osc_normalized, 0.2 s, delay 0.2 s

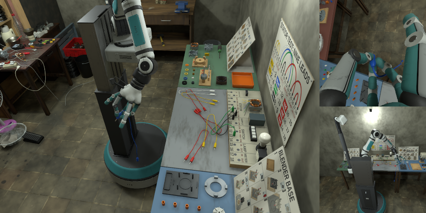R 181 -531 314, -50 -43 -75, 57 49 -66, 7, tips 0 -10 144, 90 -29 145, 8 9 144, -8 10 145, -89 -29 145. Base. Camera 557 -1238 1017, -19 73 -66, 98 20 -7

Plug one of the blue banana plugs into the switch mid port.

[0.014, 0.083, 0.247, 0.093, -0.134, -0.008, 1.00, 0.000, 0.000, 0.000, 0.000, 0.000, 0.000, 0.000, 0.000, 0.000, 0.000, 0.000, 0.000, 0.000, 0.000, 0.000, 0.000, 0.000, 0.000]
